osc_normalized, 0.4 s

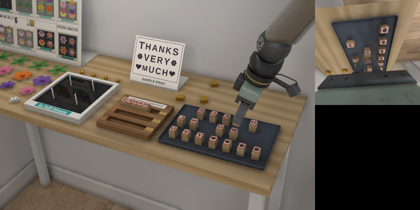R 444 -163 78, 29 0 -96, -1 100 0, 21. Base. Camera 204 720 705, 40 -74 -55, -89 -45 -4

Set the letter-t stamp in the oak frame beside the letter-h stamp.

[0.606, -0.022, 0.007, 0.000, -0.004, -0.013, 1.00, 0.000, 0.000, 0.000]
